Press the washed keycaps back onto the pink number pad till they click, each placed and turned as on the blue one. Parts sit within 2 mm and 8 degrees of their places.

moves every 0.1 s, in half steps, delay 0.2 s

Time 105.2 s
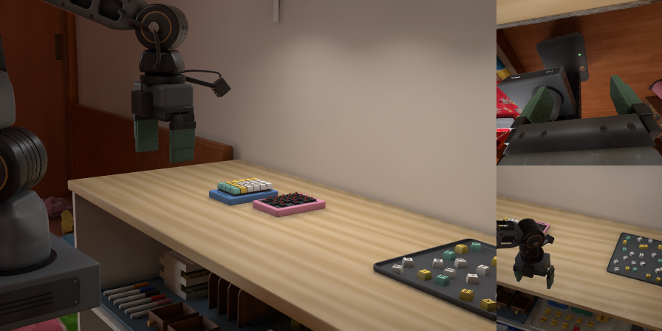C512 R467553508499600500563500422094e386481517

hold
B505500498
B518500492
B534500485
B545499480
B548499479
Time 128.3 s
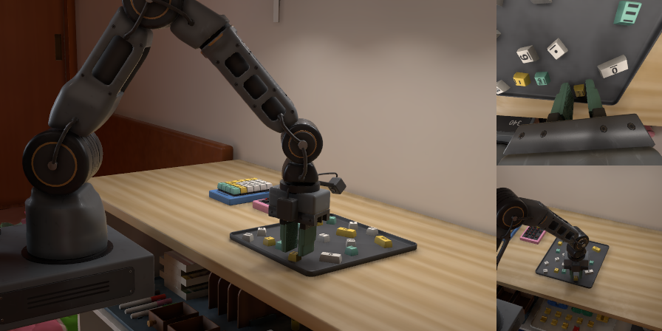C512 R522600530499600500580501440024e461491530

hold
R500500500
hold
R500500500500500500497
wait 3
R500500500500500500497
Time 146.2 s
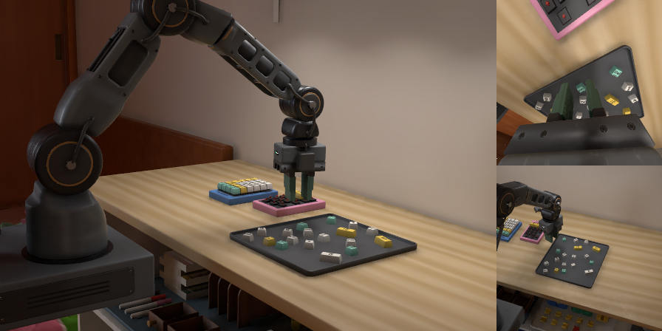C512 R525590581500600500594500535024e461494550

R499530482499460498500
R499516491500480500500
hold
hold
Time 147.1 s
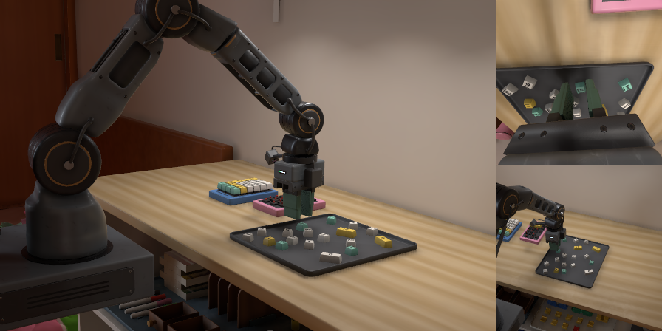C512 R525597575499600500573501568024e464495548

R500512500
hold
hold
hold
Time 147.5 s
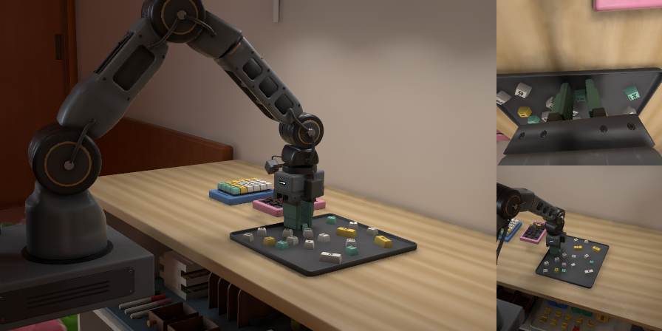C512 R525602575499600500573501568024e466497549

R500500500500500500497
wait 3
R500500500500500500497
R500500500500500500497
hold
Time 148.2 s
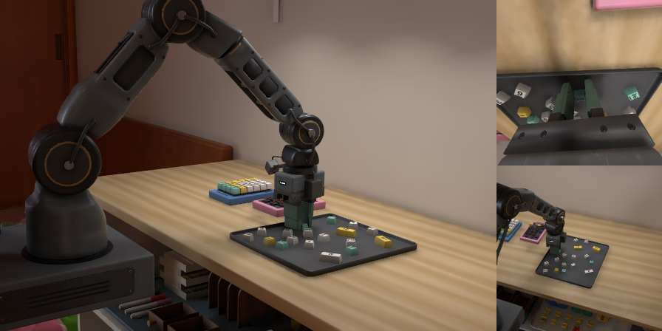C512 R525602575499600500573501568021e466497549

R500500500500500500497
hold
R500500500500500500497
R500486500
R500464500
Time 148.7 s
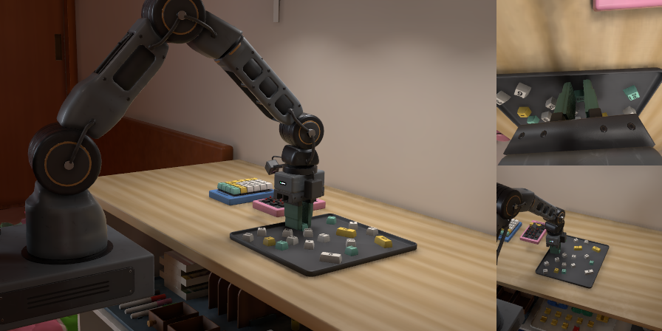C512 R525602575499600500573501568017e466497549

R501452513500512500500
R503458536500530500500
R504464565500556500500
R506468592500580500500
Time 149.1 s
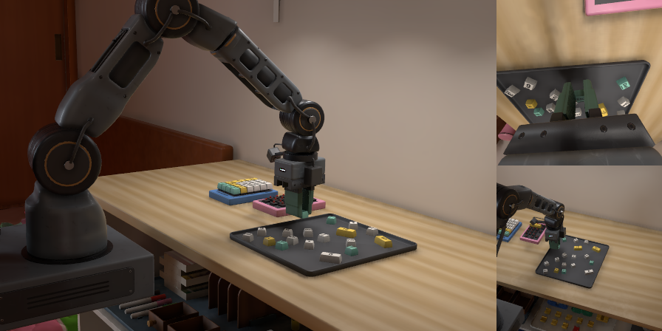C512 R526594577499600500578501563017e464495548

R507476608500594500500
R507490612500598500500
R506498611500600500500
R506500611502600499500
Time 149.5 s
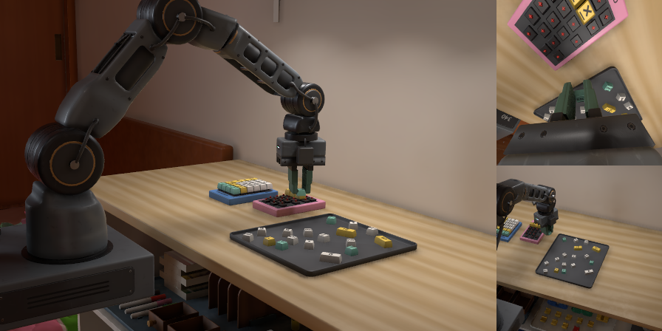C512 R527588597500600499600500508017e464498556

R507502605502594499500
R507506594500584500500
R507514573501566502500
R504524549502546499500
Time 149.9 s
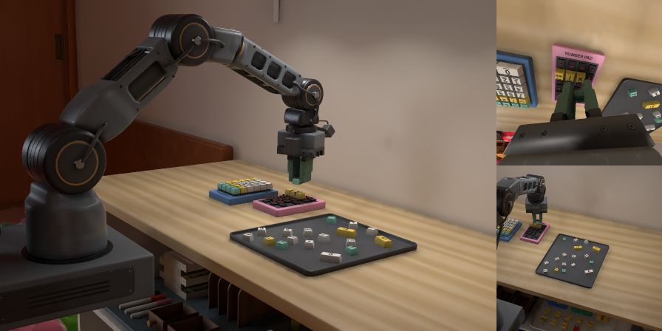C512 R529589621500600499580500440017e468508568

R503522528502528499500
hold
R501502502
hold
